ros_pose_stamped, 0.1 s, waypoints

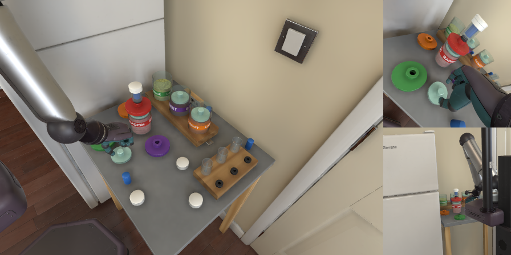R 404 -67 53, 0 0 -100, 100 -2 0, 27, tips 15 18 124, 15 75 125, 6 43 74, -10 40 66, -21 39 60. Camera 171 -468 630, 58 34 -74, 57 -82 7
pose: {position: {x: 0.4036, y: -0.0674, z: 0.0531}, orientation: {x: 0.713, y: 0.701, z: 0.001, w: 0.001}}
gripper: {position: 0.0265}
thumb: {thumb_x: 0.0148, thumb_y: 0.0176, thumb_z: 0.1241}
index: {index_x: 0.0146, index_y: 0.0753, index_z: 0.1248}
middle: {middle_x: 0.0065, middle_y: 0.0431, middle_z: 0.0740}
ring: {ring_x: -0.0099, ring_y: 0.0401, ring_z: 0.0660}
little: {little_x: -0.0215, little_y: 0.0393, little_z: 0.0595}

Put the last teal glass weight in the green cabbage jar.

pose: {position: {x: 0.4036, y: -0.0670, z: 0.0475}, orientation: {x: 0.713, y: 0.701, z: 0.001, w: 0.001}}
gripper: {position: 0.0217}
thumb: {thumb_x: 0.0148, thumb_y: 0.0226, thumb_z: 0.1241}
index: {index_x: 0.0146, index_y: 0.0713, index_z: 0.1248}
middle: {middle_x: 0.0058, middle_y: 0.0433, middle_z: 0.0726}
ring: {ring_x: -0.0100, ring_y: 0.0400, ring_z: 0.0659}
little: {little_x: -0.0212, little_y: 0.0394, little_z: 0.0597}
